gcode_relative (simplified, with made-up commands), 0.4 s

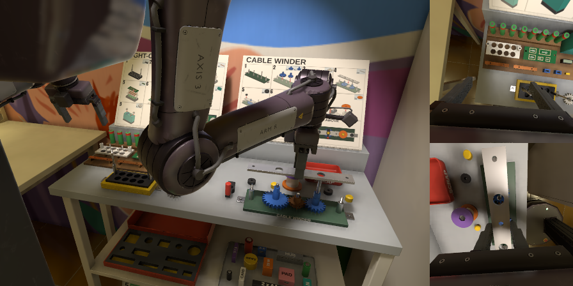R 350 -395 120, 0 0 -100, -100 5 0, 33. L 408 218 184, 34 0 -94, 0 -100 0, 110. Base. Camera -238 -291 457, 89 16 -43, 19 -98 1

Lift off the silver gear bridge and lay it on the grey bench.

T1 G91 G1 X54.5 Y37.6 Z2.9 A0.0 B0.0 C9.4 S23.5
T2 G91 G1 X-0.2 Y0.0 Z0.1
